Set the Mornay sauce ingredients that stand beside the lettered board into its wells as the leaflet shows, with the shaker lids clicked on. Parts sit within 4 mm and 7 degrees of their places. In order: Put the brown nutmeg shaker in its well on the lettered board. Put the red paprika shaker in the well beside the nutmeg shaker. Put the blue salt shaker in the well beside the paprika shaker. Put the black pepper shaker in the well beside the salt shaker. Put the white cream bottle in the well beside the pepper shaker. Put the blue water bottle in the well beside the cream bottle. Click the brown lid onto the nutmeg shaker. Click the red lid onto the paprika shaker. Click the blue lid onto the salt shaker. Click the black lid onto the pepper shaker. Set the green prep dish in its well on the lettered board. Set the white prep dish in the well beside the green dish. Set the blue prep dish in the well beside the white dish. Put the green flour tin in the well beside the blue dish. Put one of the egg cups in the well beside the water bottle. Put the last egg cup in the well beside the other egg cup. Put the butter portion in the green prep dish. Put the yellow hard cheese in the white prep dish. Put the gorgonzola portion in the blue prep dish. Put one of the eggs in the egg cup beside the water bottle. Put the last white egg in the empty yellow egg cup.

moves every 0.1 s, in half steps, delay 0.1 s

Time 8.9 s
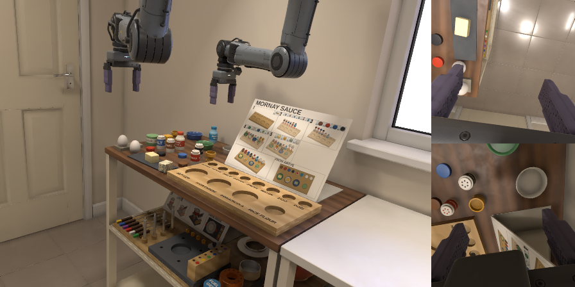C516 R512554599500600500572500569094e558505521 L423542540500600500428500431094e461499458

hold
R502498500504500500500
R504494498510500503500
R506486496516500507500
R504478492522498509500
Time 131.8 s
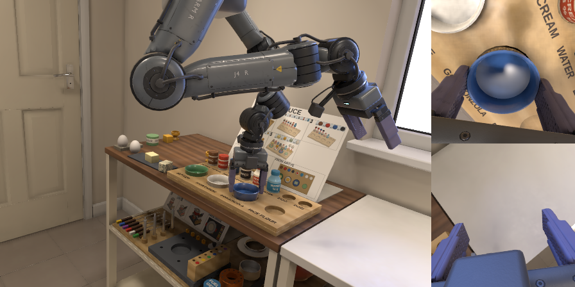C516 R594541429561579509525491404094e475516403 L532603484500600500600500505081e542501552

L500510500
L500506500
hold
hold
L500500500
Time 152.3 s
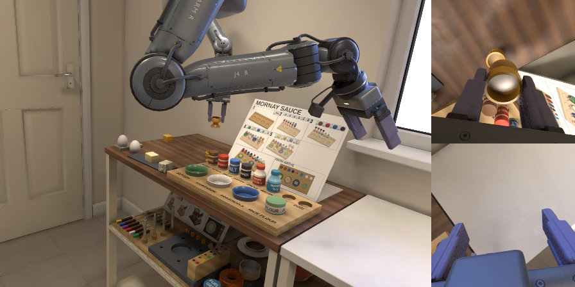C516 R594541429561579509525491404094e475516403 L510570578500600500600500505042e476451621

L565492411e588570493
L565494413
L561496411
L563498411
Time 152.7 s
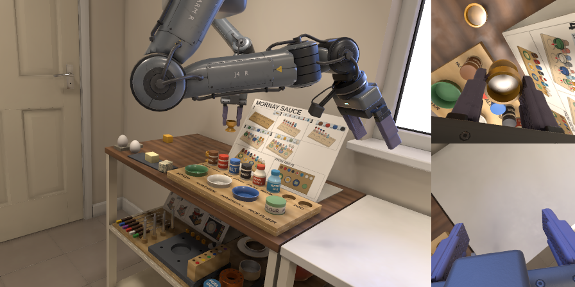C516 R594541429561579509525491404094e475516403 L524569558500600500600500505042e497467617

L563498411
L563500411
L561502411e614536432
L559504409e624510424
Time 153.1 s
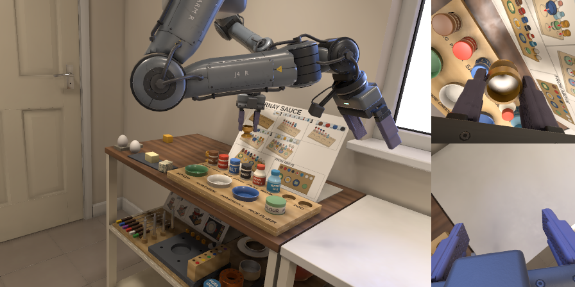C516 R594541429561579509525491404094e475516403 L538569538500600500600500505042e521479603

L561506409e624492418
L561510411e617480412
L559512411e597484409
L557516411e571502408
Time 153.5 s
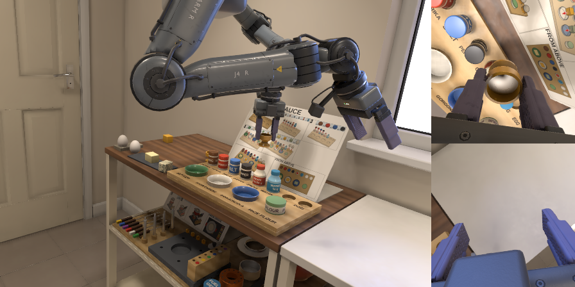C516 R594541429561579509525491404094e475516403 L552571518500600500600500505042e547476584

L553522409
L551532410
L544544416
L530556431
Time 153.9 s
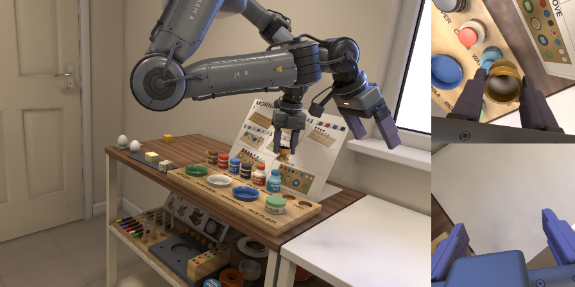C516 R594541429561579509525491404094e475516403 L563577498500600500600500505042e555482563

L519566447
L508570470
L499564488
L498548500
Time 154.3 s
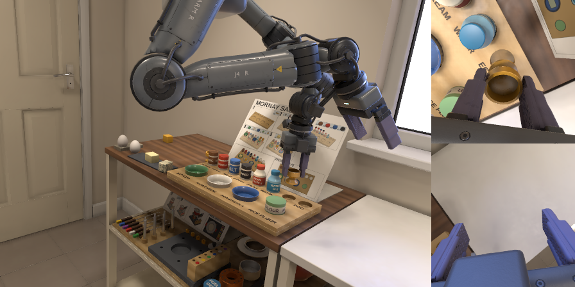C516 R594541429561579509525491404094e475516403 L567592488500600500600500505042e553489552

L500530502
L500512500
L500502500
hold
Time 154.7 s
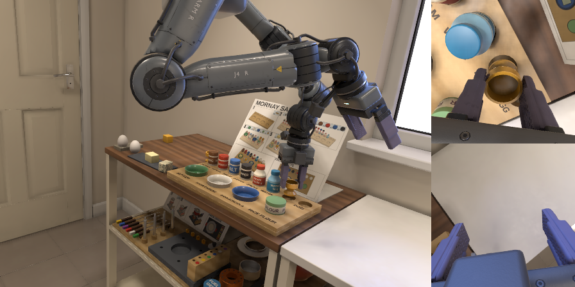C516 R594541429561579509525491404094e475516403 L567597488500600500600500505042e552491551

hold
L500506502
L500512502
L498520502
L498524502
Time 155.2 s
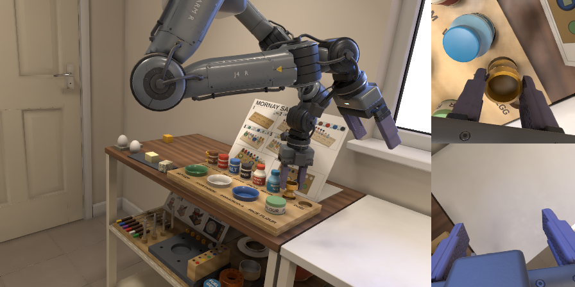C516 R594541429561579509525491404094e475516403 L567599488500600500600500505042e552492550

L498520500
L500512500
hold
hold
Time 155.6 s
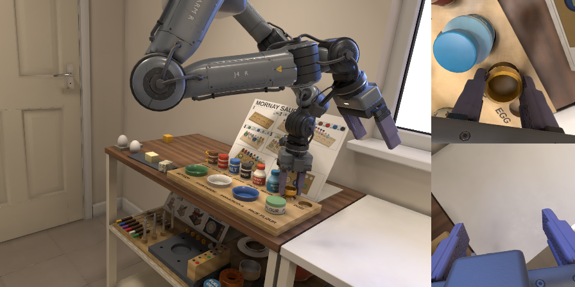C516 R594541429561579509525491404094e475516403 L566603488500600500600500505042e551493549

L500500500
hold
L500500500500500500511
hold
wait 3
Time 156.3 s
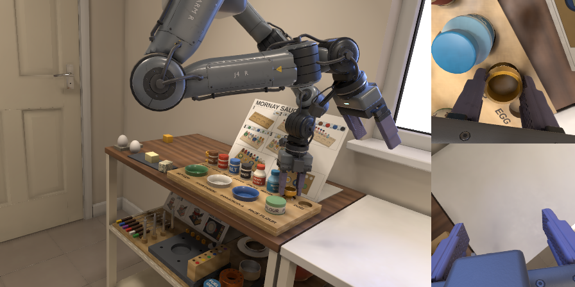C516 R594541429561579509525491404094e475516403 L566603488500600500600500505053e551493549

hold
L500498500
L500486500
L500468500
L494448500
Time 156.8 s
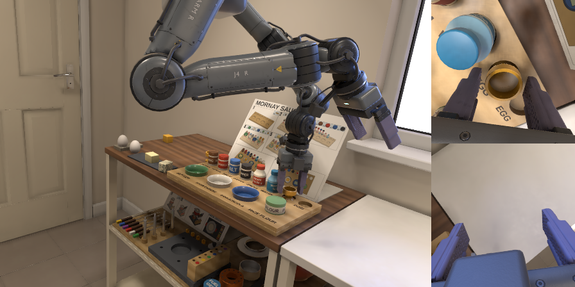C516 R594541429561579509525491404094e475516403 L566599488500600500600500505053e551492551

L484436501500500500510
L466432508
L449434519
L434446539
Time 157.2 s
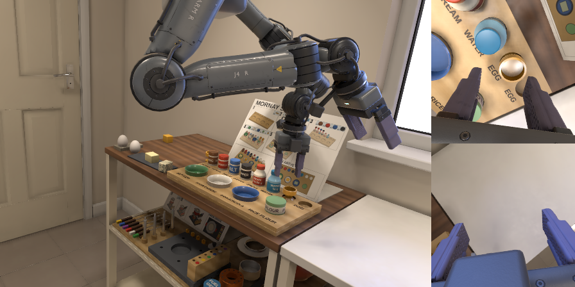C516 R594541429561579509525491404094e475516403 L559585490500600500600500505056e552488559

L429462556
L428478570e474488573
L432488579e468486576
L436496581
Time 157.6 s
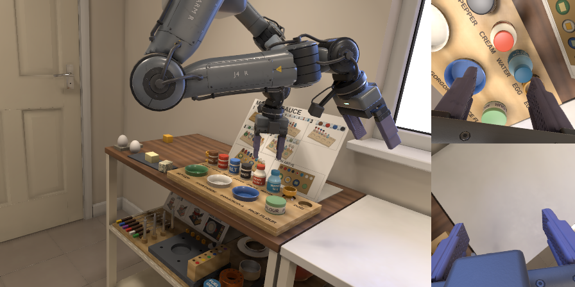C516 R594541429561579509525492404094e475516403 L544578505501600500600499505063e547485575

L438502583
L442506585
L445508587
L447512589e424470580
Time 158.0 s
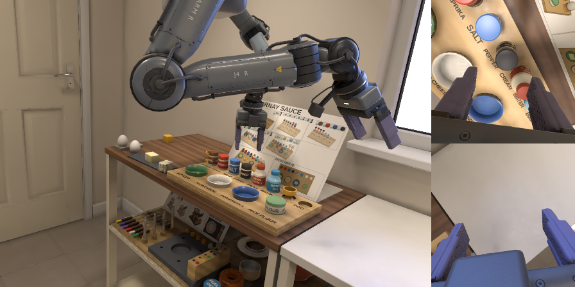C516 R594541429561579509525492404094e475516403 L531579524500600500600500505063e533482594

L447514589e418464578
L449514590e410458574
L451516590
L453518590
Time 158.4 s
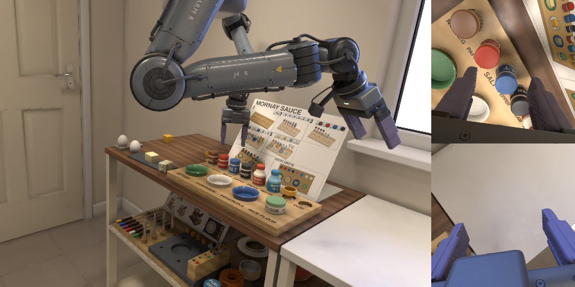C516 R594541429561579509525492404094e475516403 L520583544500600500600500505063e513473610

L455520590
L457522592
L457526590
L459530588
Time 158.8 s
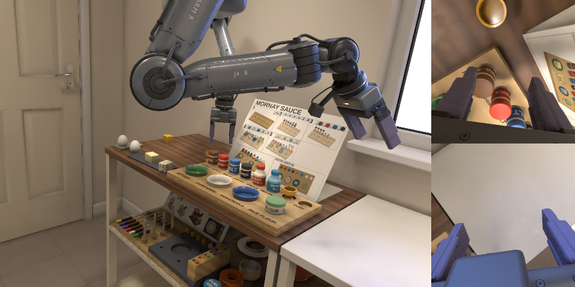C516 R594541429561579509525492404094e475516403 L510588564500600500600500505063e494464618

L464530580
L475526555
L489518525
L498512508
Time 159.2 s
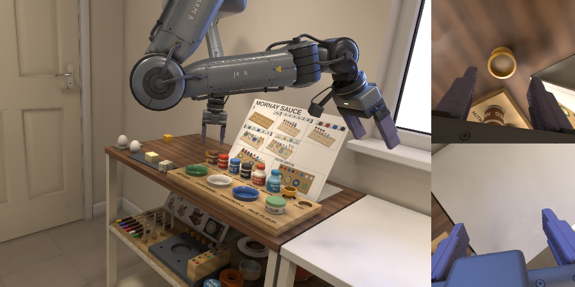C516 R594541429561579509525492404094e475516403 L505593576500600500600500505063e488461619

L500508502
L500504500
hold
hold
L500520498
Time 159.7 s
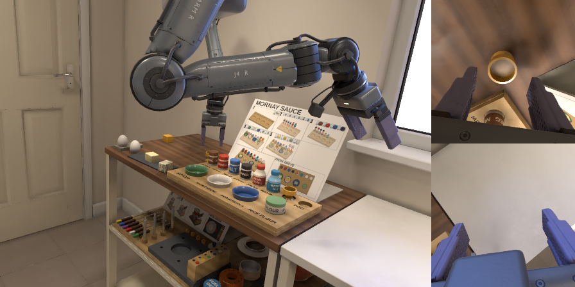C516 R594541429561579509525491404094e475516403 L504594577500600500600500505063e488462619

L500542496
L498550496
L500548498500500500470
L500532500
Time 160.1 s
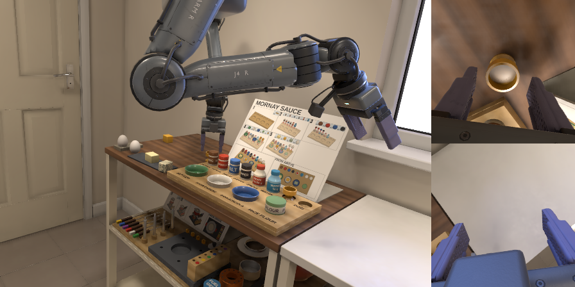C516 R594541429561579509525491404094e475516403 L504603576500600500600500505063e493470616

L500514500
L500504502
hold
hold
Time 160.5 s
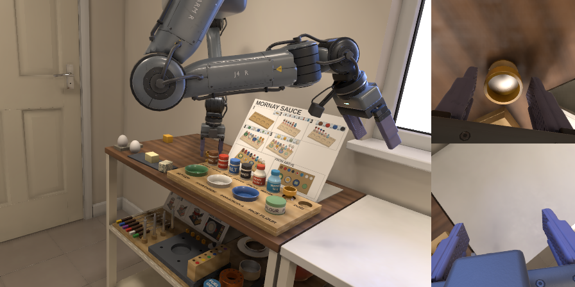C516 R594541429561579509525491404094e475516403 L504606576500600500600500505048e494471616

hold
L500500500
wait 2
L500484500
L500466498
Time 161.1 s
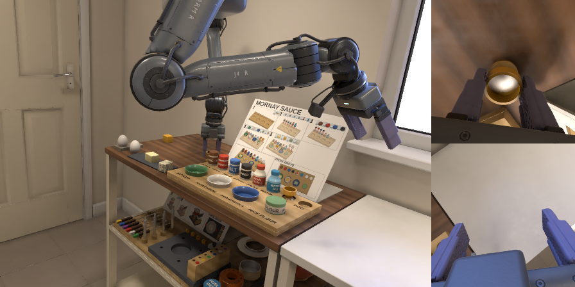C516 R594541429561579509525491404094e475516403 L504606576500600500600500505042e494470616

L504452496
L509444486
L524438467500498500500
L539436448500496500500
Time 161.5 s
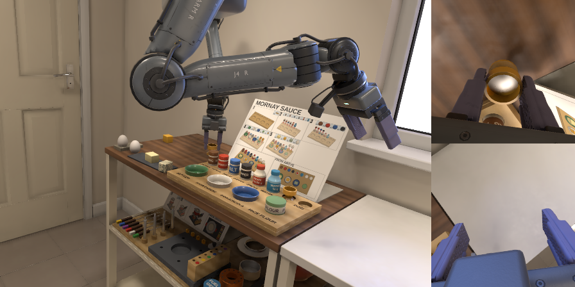C516 R594541429561579509525492404094e475516403 L506595574500600500600500505042e490463619

L552444433500496500500
L556454423
L558462419500496500500e579530478
L562468419
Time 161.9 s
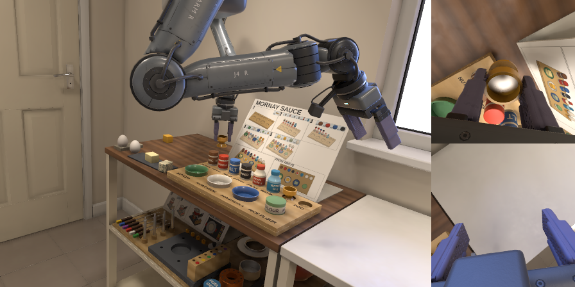C516 R594541429561579509525491404094e475516403 L517583558500600500600500508042e501467616

L562472417500496502500
L562476415
L562480415500496500500
L562482415500496500500e600528431
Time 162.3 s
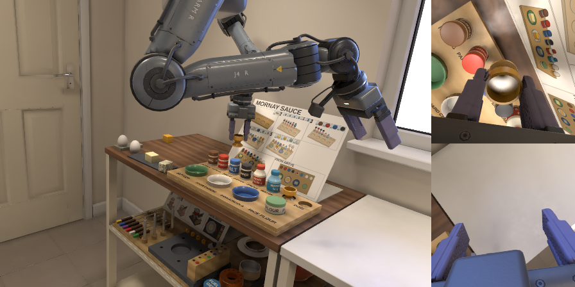C516 R594541429561579509525491404094e475516403 L531577540500600500599500510042e522475605

L562484415500496500500e596522423
L562488415e584520420
L563490413500496500500e576516418
L562492415e571510413
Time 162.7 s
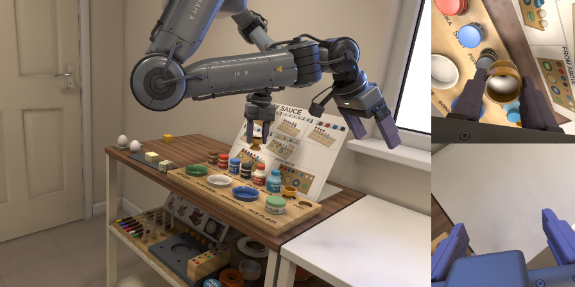C516 R594541429561579509525491404094e475516403 L545574521500600500599500513042e541479588

L562496415500496500500e573492410
L563502413500496500500e565490409
L564506415500496500500e547502410
L562512415e533510412
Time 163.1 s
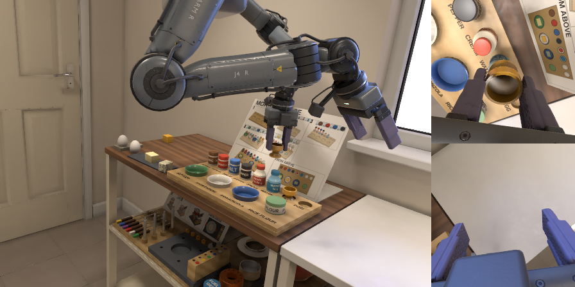C516 R594541429561579509525491404094e475516403 L559574502500600500599500516042e555479567

L560524417500498500500e525514411
L556536421498496498500e517516411
L548550432498496498500
L541564448
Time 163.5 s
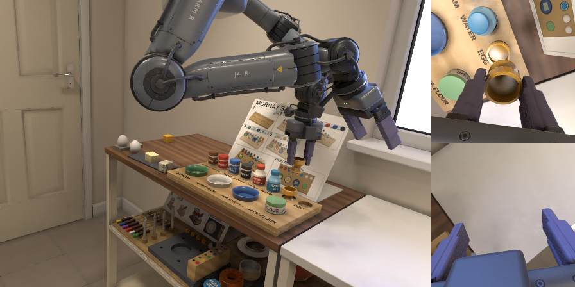C516 R594541429561579509525491404094e475516403 L572580484500600500598500519042e558483547

L524570469500498500500e483538445
L511562487500496498500
L504548498500498498500
L502530502
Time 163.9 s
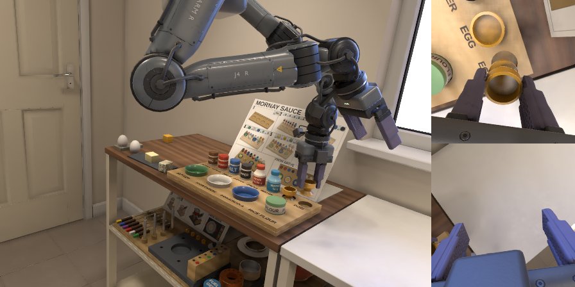C516 R594541429561579509525491404094e475516403 L577595478500600500598500521042e555489538

L500514500
hold
hold
hold
L500506502
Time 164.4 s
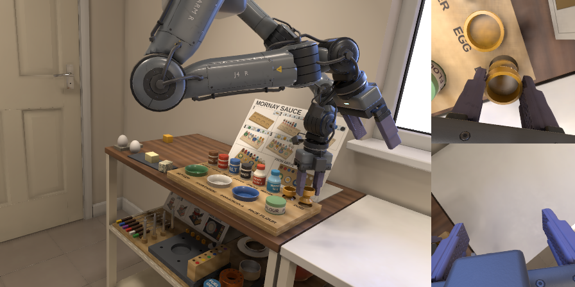C516 R594541429561579509525491404094e475516403 L577597478500600500598500521042e554490537

L500512504
L500520502
L500524500
L500520500
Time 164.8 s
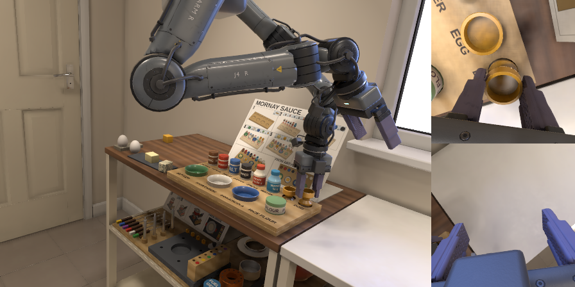C516 R594541429561579509525491404094e475516403 L577601478500600500598500521042e553492536

L500512500
L500506500
hold
hold
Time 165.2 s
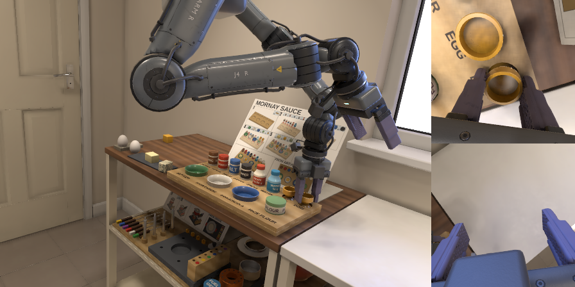C516 R594541429561579509525491404094e475516403 L577603478500600500598500520042e553492535

L500500500500500500511
hold
hold
hold
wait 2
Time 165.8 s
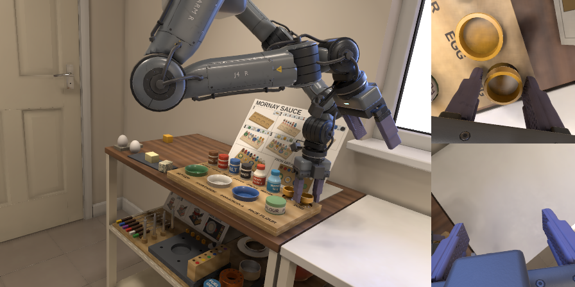C516 R594541429561579509525491404094e475516403 L577603478500600500598500521053e553492535

L500498500
L500484500
L500468502
L502458508
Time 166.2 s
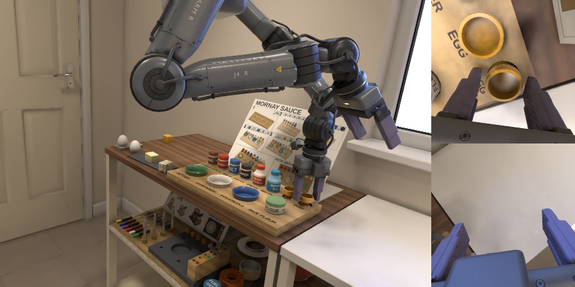C516 R594541429561579509525491404094e475516403 L577600478500600500598500521053e554491537

L497456518500498500503
L484454535500496500500
L469454554500494500500e502480574
L450462568500492502500e494482588
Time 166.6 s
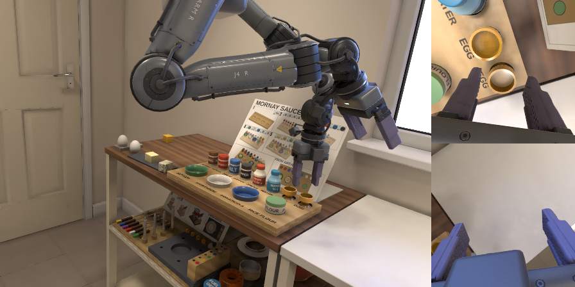C516 R594541429561579509525491404094e475516403 L573589486501600500597499523056e555487549

L436472575500490502500
L424482576500490502500
L420486574500490500500
L418492572502490500500
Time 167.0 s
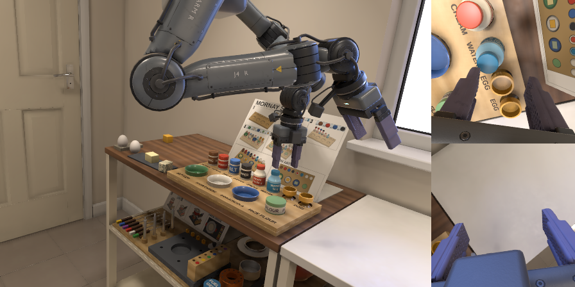C516 R594541429561579509525492404094e475516403 L558584502501600500595500531056e549486570

L416496570502490502500
L415498566500490502500e450494574
L413500564500490500500e446492571
L411502564500490500500e438494569
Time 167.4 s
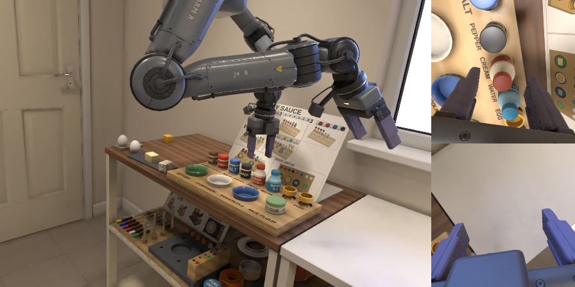C516 R594541429561579509525492404094e475516403 L539583517500600500592500538056e538485586

L409504561500490502500e433492567
L409504559500490500500e427488564
L409504557500490500500e421482564
L407506555500490500500e415476562
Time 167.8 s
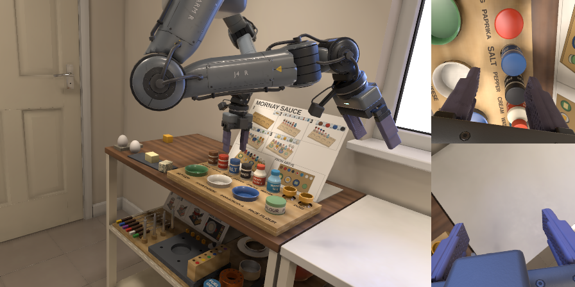C516 R594541429561579509525492404094e475516403 L518584530500600500589500545056e521483601

L407506555500490500500
L405508551500490500500e395468555
L403508549498490500500e377466548
L401508549498488500500e372464536
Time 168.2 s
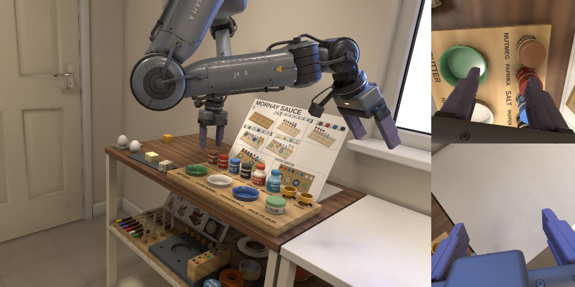C516 R594541429561579509525492404094e475516403 L497586542500600500585500552056e498476613

L403510547500488500500e391466522
L406510545500490498500e413470512
L404512543500490498500e428474506
L400512541500490498500e444484501
